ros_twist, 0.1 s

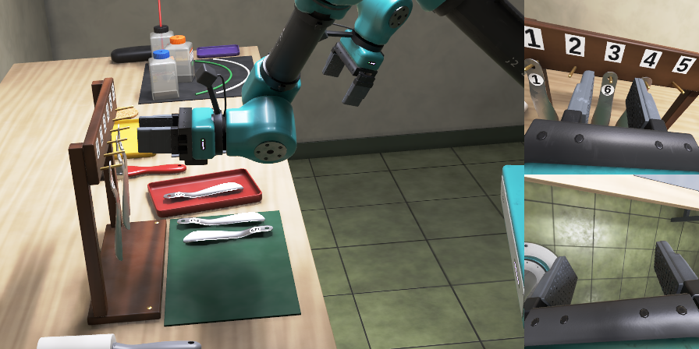R 472 -314 964, 48 -9 -87, 46 -82 34, 94. L 724 202 1050, 97 24 6, 24 -97 0, 41. Camera 308 1402 1512, 18 -90 -40, -98 -17 -6

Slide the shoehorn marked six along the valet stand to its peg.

right_twist: {linear: {x: 0.000, y: 0.000, z: 0.000}, angular: {x: 0.00, y: 0.00, z: 0.00}}
right_gripper: {position: 0.094}
left_twist: {linear: {x: 0.013, y: 0.002, z: 0.000}, angular: {x: 0.00, y: 0.00, z: 0.00}}
left_gripper: {position: 0.041}
